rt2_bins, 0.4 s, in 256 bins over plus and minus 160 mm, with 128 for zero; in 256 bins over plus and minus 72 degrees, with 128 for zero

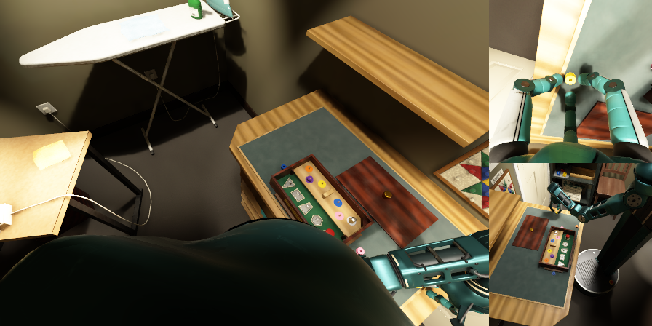R 311 -425 44, 4 5 -100, 69 72 6, 29, tips 0 -23 152, 20 11 153, -20 11 153. Base. Camera 92 29 703, 47 22 -86, 43 -90 0

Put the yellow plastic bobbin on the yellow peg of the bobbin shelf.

0 128 128 126 128 128 128 205 128 128 128 128 128 128 128 128 128 128 128 128
